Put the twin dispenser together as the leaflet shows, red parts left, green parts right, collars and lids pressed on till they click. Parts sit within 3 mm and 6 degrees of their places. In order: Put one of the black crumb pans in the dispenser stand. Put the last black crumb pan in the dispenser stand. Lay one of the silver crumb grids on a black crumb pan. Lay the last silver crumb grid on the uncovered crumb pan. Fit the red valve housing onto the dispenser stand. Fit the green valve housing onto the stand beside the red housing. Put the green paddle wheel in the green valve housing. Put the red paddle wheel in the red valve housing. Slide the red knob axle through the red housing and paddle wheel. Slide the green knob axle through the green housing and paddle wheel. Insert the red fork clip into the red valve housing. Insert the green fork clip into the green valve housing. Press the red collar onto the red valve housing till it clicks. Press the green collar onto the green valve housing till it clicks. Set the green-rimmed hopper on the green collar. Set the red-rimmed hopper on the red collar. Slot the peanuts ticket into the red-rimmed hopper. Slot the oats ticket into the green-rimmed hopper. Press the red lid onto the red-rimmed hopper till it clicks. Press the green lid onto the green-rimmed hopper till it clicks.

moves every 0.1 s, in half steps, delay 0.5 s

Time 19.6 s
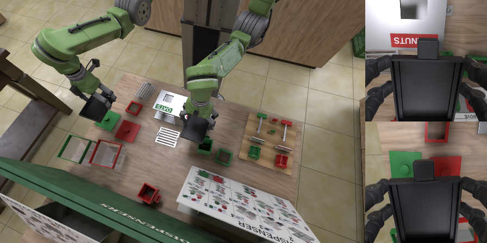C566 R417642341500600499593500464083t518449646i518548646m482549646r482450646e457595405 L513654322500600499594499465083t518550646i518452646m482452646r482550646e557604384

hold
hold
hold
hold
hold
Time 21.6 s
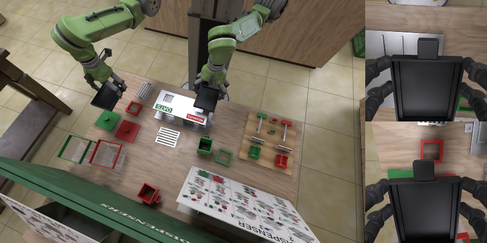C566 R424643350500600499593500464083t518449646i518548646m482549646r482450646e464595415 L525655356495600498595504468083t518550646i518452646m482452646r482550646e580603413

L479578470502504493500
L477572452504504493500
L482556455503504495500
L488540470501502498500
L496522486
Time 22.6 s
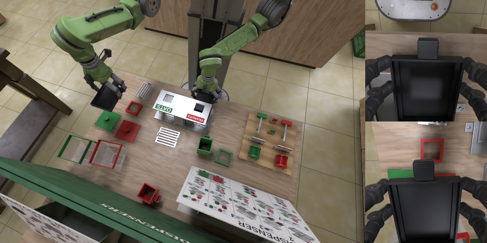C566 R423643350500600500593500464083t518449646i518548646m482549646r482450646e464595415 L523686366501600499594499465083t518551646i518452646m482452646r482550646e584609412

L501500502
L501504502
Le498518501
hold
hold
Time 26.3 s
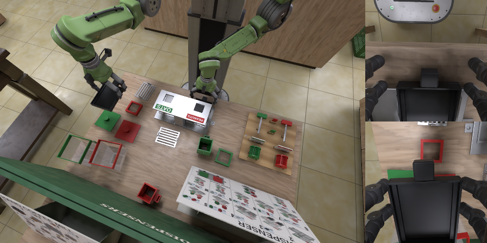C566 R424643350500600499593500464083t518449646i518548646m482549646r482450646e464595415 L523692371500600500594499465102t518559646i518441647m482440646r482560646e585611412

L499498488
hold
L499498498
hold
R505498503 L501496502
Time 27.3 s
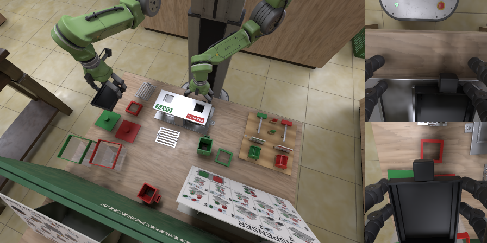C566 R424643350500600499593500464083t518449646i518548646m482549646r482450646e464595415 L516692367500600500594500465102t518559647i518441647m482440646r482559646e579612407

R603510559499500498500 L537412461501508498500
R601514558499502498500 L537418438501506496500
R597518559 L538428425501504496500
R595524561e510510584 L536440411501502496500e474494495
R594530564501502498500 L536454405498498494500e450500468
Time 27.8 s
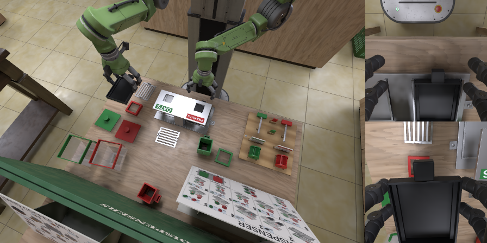C566 R443643361499600498593500463083t518449646i518548646m482549646r482450646e475597431 L521676370500600500592500461102t518559647i518441647m482440646r482559646e586609412

R589542567502502499500 L535466399498494494500
R582554567502502501500 L534474395497492497500
R569570562 L534480395498492501500
R560582552502500501500 L530484398499494502500
R549590526 L525486417499496502500
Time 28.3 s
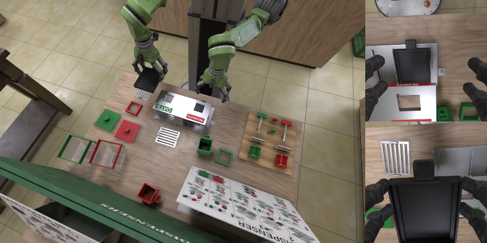C566 R466648375499600497592500462083t518449646i518548646m482549646r482450646e480597449 L530660353501600501591499459102t518559647i518441647m482440646r482559646e579606412

R540592495501498498500 L519490439
R527588462499496496500 L512494468498498501500
R515580442498496494500 L507498488
R506566445496496495500
R498550461496498495500
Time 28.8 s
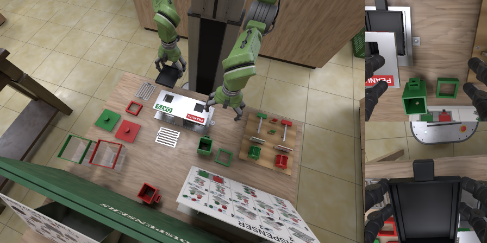C566 R484664390496600499592504461083t518449646i518548646m482549646r482450646e472597465 L538655328501600501593500464102t518559647i518441647m482441646r482559646e568607398

R495526481
R496508493
hold
hold
hold
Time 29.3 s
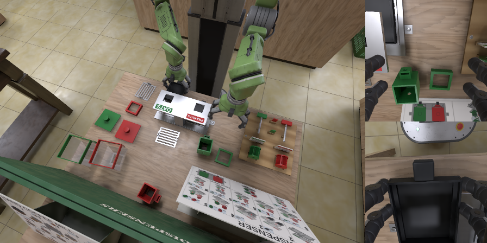C566 R489685379499600499593501463083t518449646i518548646m482549646r482450646e472606454 L540654321500600500594500465102t518559647i518441647m482440646r482559646e566606392

hold
R501502502
R501504502
hold
R501500502
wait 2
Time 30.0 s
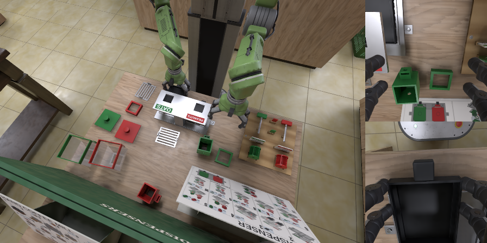C566 R488687378500600498593499463083t518449646i518548646m482549646r482450646e473607452 L540654321500600500594500465102t518559647i518441647m482440646r482559646e566606392

R501506502 L501504502
R502510499
R499510498
R499508496
R496512495
R495514491
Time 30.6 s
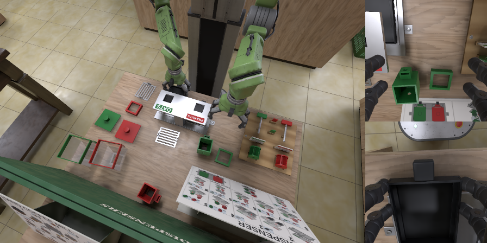C566 R488688378500600498593499463083t518449646i518548646m482549646r482450646e473607452 L540654321500600500594500465102t518559647i518441647m482440646r482559646e566606392

R495512489
R497508488
R495504489
R494504487
hold
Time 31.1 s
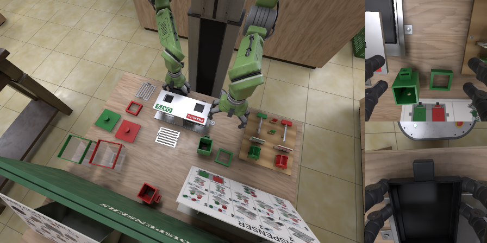C566 R488691377500600499593499463083t518449646i518548646m482549646r482450646e474608451 L540654321500600500594500465102t518559647i518441647m482440646r482559646e566607392

hold
hold
R500504500t500520499i500471496m500471496r500530497
R499504498t500501500i500500501m500500501r500500501
Rt500499500i500501500m500501500r500499500
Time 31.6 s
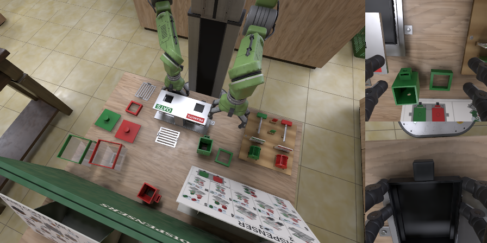C566 R487692373500600498593500463083t518449646i518548646m482549646r482450646e475609448 L540654322500600500594500465102t518559647i518441647m482440646r482559646e566607392

Rt500498500i500501500m500501500r500499500
R499504502502498499500t500498500i500501500m500501500r500498500
Rt500498500i500501500m500501500r500497500
Rt500493500i500508500m500508500r500491501
R502502506t500494500i500508500m500509500r500490501
R509502526t500496500i500506500m500509500r500490500
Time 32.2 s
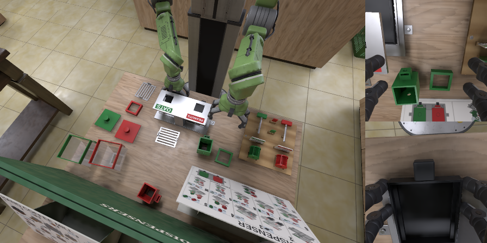C566 R486692372500600498593500463088t518447646i518551647m482552647r482448646e475610447 L540654322500600500594500465102t518559647i518441647m482440646r482559646e566607392

R517498547m500503500r500498500
R524498558502498499500m500499500r500503500
R529498552
R538502527t500501500
R545504498
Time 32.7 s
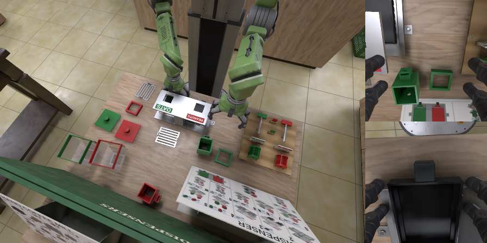C566 R486692373500600499593500464101t518441646i518558647m482559647r482439647e475610447 L540655321500600500594500465102t518559647i518441647m482440646r482559646e566607392

R529504471
R505500459
R492498463
R491498474
R494500487
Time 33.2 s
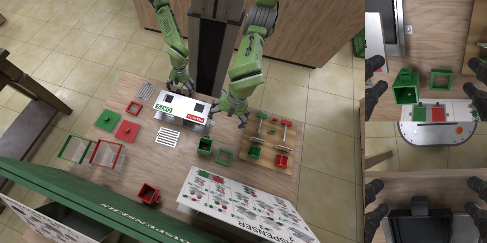C566 R495693383499600499594500465102t518441646i518559647m482560647r482440647e471608452 L540654322500600500594500465102t518559647i518441647m482440646r482559646e566607392

hold
hold
hold
R502488508
R506478515
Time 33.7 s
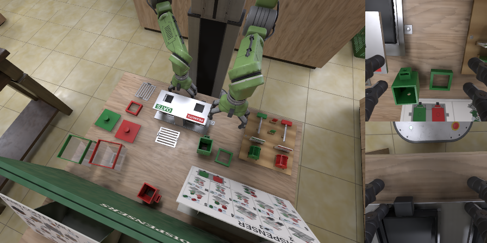C566 R495693375500600500594500465101t518441646i518559647m482560647r482441647e473609446 L540655321500600500594500465102t518559647i518441647m482440646r482559646e566607392

R508474521
R505478519
R504488514
hold
R501500502
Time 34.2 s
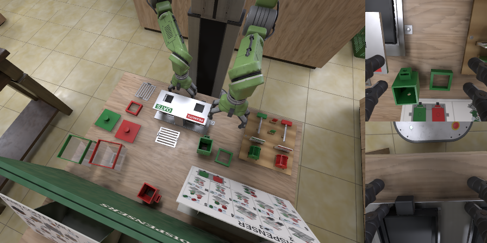C566 R495691376500600500594500465101t518441646i518559647m482560647r482441647e473609447 L540655321500600500594500465102t518559647i518441647m482440646r482559646e566607392

hold
hold
hold
R501498504
R499496504
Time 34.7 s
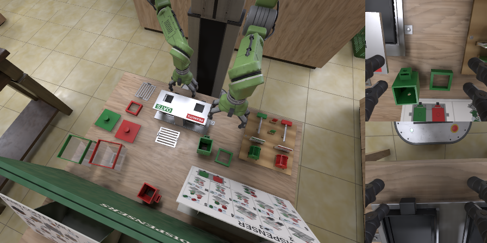C566 R496688379500600500594500465101t518441646i518559647m482560647r482441647e472608450 L540654322500600500594500465102t518559647i518441647m482440646r482559646e566607392

hold
hold
hold
R503482503498518501500t500504500i500495500m500495500r500504500
R502466508498538501500t500510500i500490500m500489500r500510500
R503450510496556501500t500511500i500488500m500488500r500511500
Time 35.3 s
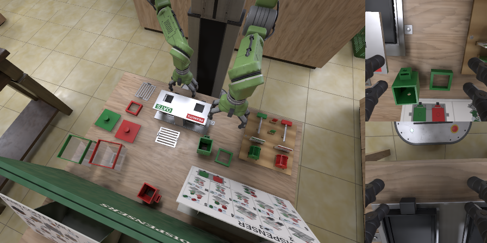C566 R496688379500600500594500465101t518441646i518559647m482560647r482441647e472607450 L540654321500600500594500465102t518559647i518441647m482440646r482559646e566607392

R501442512496568501500t500508500i500488500m500488500r500511500
R502436508494574502500t500505500i500488500m500488500r500512500
R499436504494574500500t500504500i500488500m500488500r500512500e491482513
R496436499495574497500t500505500i500488500m500488500r500512500e496496509
R494436493495574497500t500507500i500488500m500488500r500512500e501502504
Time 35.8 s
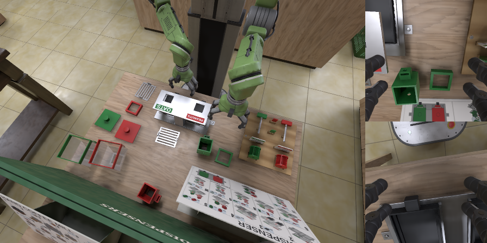C566 R496683380500600499586500449089t518448647i518552647m482553647r482447647e471606451 L540655321500600500594500465102t518559647i518441647m482440646r482559646e566607392

R489438482495574497500t500508500i500488500m500488500r500512500e507504496
R484442471493572496500t500512500i500489500m500488500r500512500e513500488
R480446458492570494500t500512500i500495500m500495500r500506500e519496478 L501500502
R476450451494566491500t500512500i500495500m500495500r500506500e523494469
R471454439494564491500t500503500i500495499m500495499r500506499
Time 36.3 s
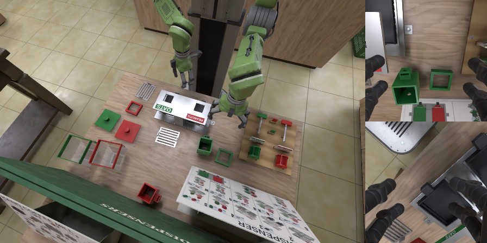C566 R496665380498600494531495405060t518458647i518533647m482534647r482465647e469602455 L540654321500600500594500465102t518559647i518441647m482440646r482559646e566607392

R468462434495560491500t500512496i500478492m500478492r500522492
R464472429495558489500t500504500i500499500m500499500r500501500
R461480424495558489500t500510498i500490497m500490497r500510497
R461490424497556488500t500499502i500511504m500510504r500490504
R460500422499556488500m500507502r500493502
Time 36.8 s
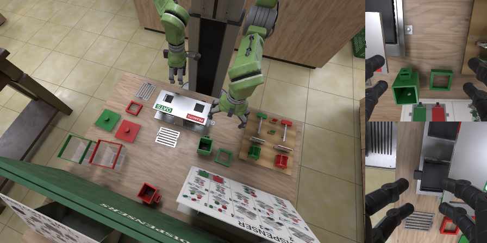C566 R490652369499599489471490405033t518474647i518523647m482523646r482477647e474601450 L540655322500600500594500465102t518559647i518441647m482440646r482559646e566607392

R459514426501556487500
R459524426501556487500
R461536432503556489500i500501500
R462544436505556488500r500499500
R463552440505554488500
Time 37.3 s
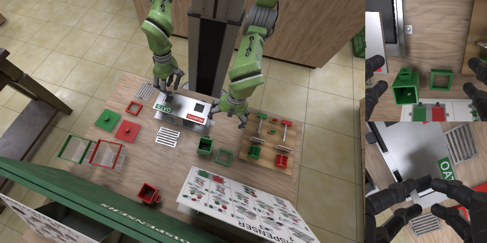C566 R480648349504599487427494432022t518480646i518518646m482518646r482482646e477599433 L540654321500600500594500465102t518559647i518441647m482440646r482559646e566607392

R464560443508554490500
R467566449508554490500e482508434 Le499498498
R470570452508552490500
R474576457508550492500
R479578462511548493500
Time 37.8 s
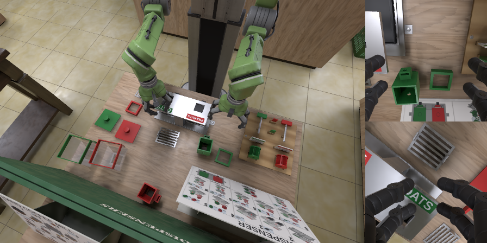C566 R470657331509599489403506475027t518478647i518522647m482521646r482478647e474599414 L540654321500600500594500465102t518559647i518441647m482440646r482559646e566607392

R489570476509538495500
R498554486505526496500
R503530497500514500500
hold
hold
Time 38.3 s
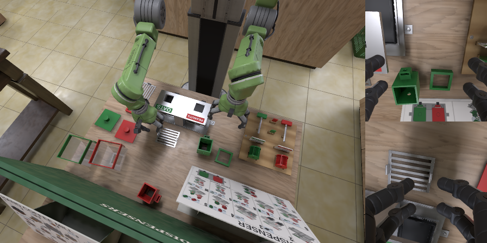C566 R463673320514599493403515517027t518478647i518522647m482521646r482478647e470599401 L540654321500600500594500465102t518559647i518441647m482440646r482559646e566606392

hold
R504520501500496500500
R510540499499494498500
R510548499
R508544500500498500500
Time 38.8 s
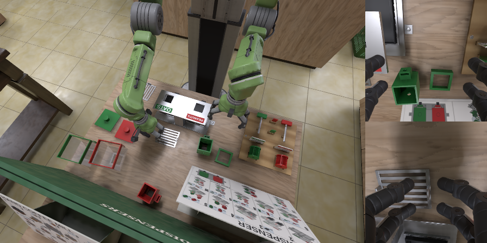C566 R462683317514599494407515534027t518478647i518522647m482521646r482478647e468599393 L540654321500600500594500465102t518559647i518441647m482440646r482559646e566606392

R506532500
R504520501
hold
hold
hold
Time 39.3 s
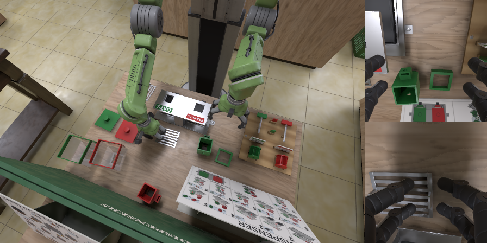C566 R464692316515599495407516532027t518478647i518522647m482521646r482478647e468600389 L539655321500600500594500465102t518559647i518441647m482440646r482559646e566606392

hold
Rt500512500i500498500m500489499r500512499
Ri500492501
R501500502i500492502m500488499r500512499
Rm500488498r500510498
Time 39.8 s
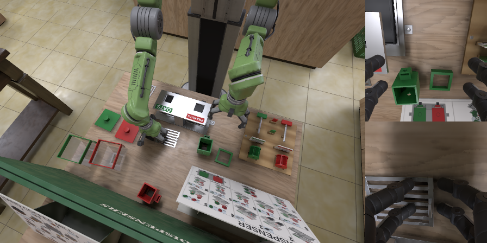C566 R465694316515599495406516531027t518478647i518521646m482521646r482478647e468600388 L540654321500600500594500465102t518559647i518441647m482440646r482559646e566606392

Rt500502500m500488498
Rt500501500m500488497r500506499
Rm500486495r500509497
Rt500499500m500485493r500514495
Rm500484491r500516493
Rm500485492r500517492
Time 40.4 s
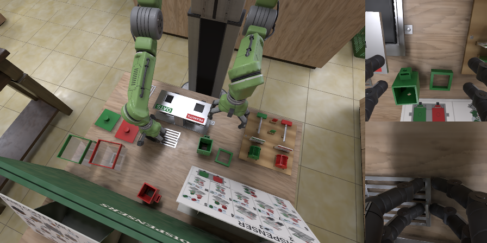C566 R465694316515599495406516531008t518490647i518514648m482510646r482491645e468600388 L540654321500600500594500465102t518559647i518441647m482440646r482559646e566606392

Rr500517491
hold
R501498502
R501492502
R501482502m500497498r500506498
R501466502i500499500m500496496r500509496
R501456504m500495496r500513494
R501452502m500492495r500517492
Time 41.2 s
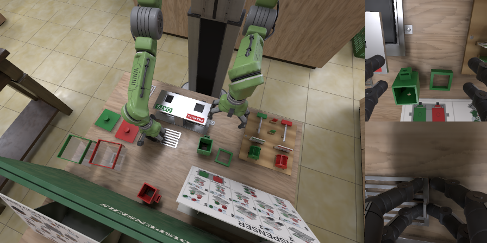C566 R465694316515599495406516531007t518490647i518513648m482506646r482491646e468600388 L540655321500600500594500465102t518559647i518441647m482440646r482559646e566606392

R501458502m500488494r500517491
R501474502m500484493r500517491
hold
hold
hold
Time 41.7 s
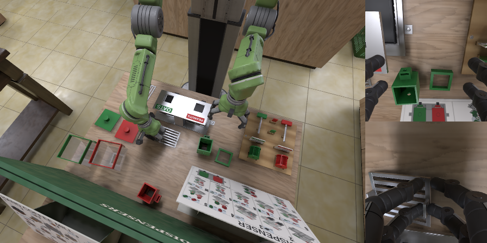C566 R465689316515599495406516531007t518490647i518513648m482508645r482491646e469600391 L540655321500600500594500465102t518559647i518441647m482440646r482559646e566606392

R499480488498486501500 L519486485501504498500
R499458475497470503500 L539470467503506497500
R500438463495456505500 L561456450503508497500
R504434460496444507500 L575450442503508497500
R508430462494436508500 L586446443504504499500
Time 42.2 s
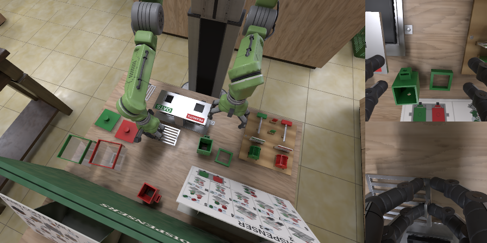C566 R465683316515599495406516531006t518490647i518512648m482509645r482493645e469598392 L540655321500600500594500465102t518559647i518441647m482440646r482559646e566606392

R515434471494430508500 L592446450502498499500e514452453
R520438482492428510500e513492486 L597446461498494501500e520450466
R524442489491424511500 L594448470494492502500e522456473
R528452503492422510500 L578458483494492500500e519472485
R530450504492422510500 L556464491494494500500e514476492
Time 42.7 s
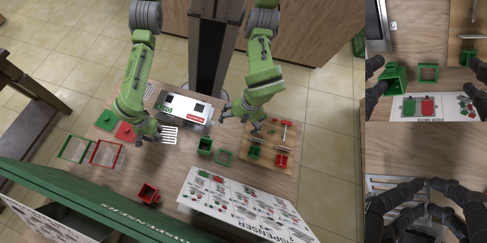C566 R465673309513599496401513503006t518490647i518512648m482508645r482493645e469594386 L551647312502600503592499460102t518559647i518441647m482440646r482559646e566603384

R533458514494422510500 L529482498
R535464524494422510500 L508492500
R536470534496422509500
R538476541496424509500
R540480549498426507500
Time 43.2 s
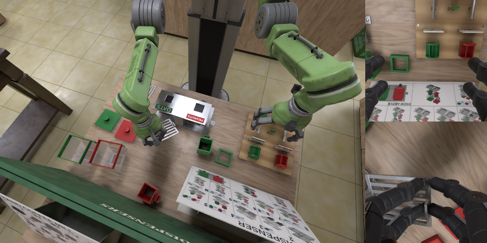C566 R470658304506600495419502441006t518490647i518512648m482508645r482493645e472591384 L574634302500600501593501464102t518559647i518441647m482440646r482559646e571592376

R540482557498428507500
R542486561498430507500
R542490561500434506500
R533492551500446506500
R523494539501460504500e505516526
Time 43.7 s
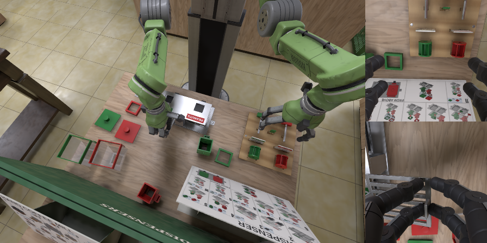C566 R479649310501600492476493403006t518490647i518512648m482508645r482493645e477594392 L577632301500600500594500465102t518559647i518441647m482440646r482559646e572590375

R512498522501478502500
hold
hold
hold
hold
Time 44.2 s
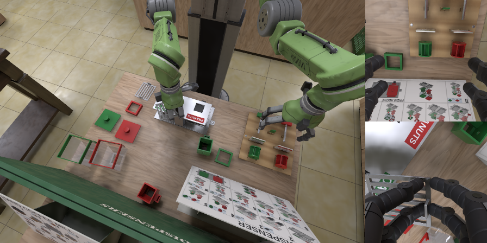C566 R490645325500599489538490408006t518490647i518512648m482508645r482493645e481600407 L577632301500600500594500465102t518559647i518441647m482440646r482559646e571590375

hold
L499496504
R499498504 L500494506
L499494504
hold
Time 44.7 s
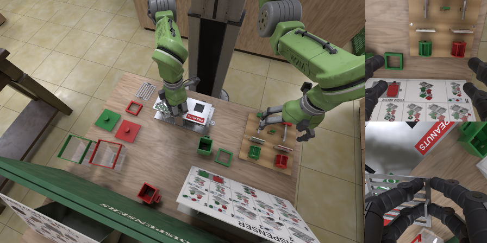C566 R491646326500599490543491410006t518490647i518512648m482508645r482493645e481600407 L577632301500600500594500465102t518559647i518441647m482440646r482559646e571591375

L499496502
hold
hold
B494499500
B481495500
R500496506 B465491500
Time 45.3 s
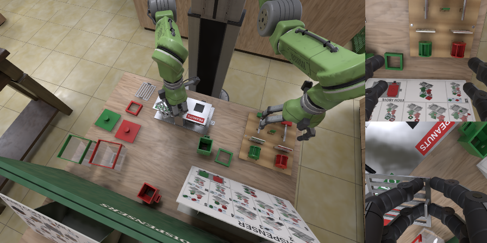C566 R491645327500599490543491410006t518490647i518512648m482508645r482493645e481600408 L577631301500600500594500465102t518559647i518441647m482440646r482559646e571590375

B453488500
B447487500
B448487500
B457489500
B472493500
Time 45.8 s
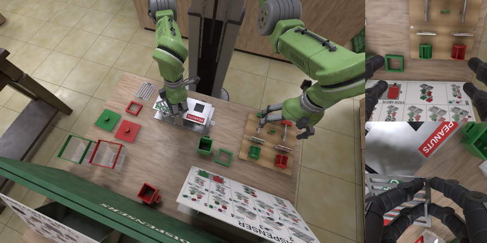C566 R491646330500600491543492410006t518490647i518512648m482508645r482493645e481600411 L578632304500600501594500465102t518559647i518441647m482440646r482559646e572590378

hold
hold
hold
hold
hold
